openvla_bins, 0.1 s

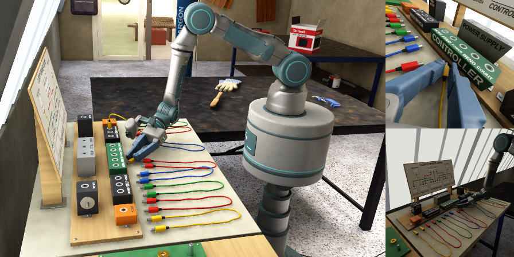R -221 101 1375, -52 66 -55, -84 -26 48, 12. Base. Camera 655, 7 -92 -38

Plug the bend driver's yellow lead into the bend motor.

128 126 127 128 128 128 0 128 128 128
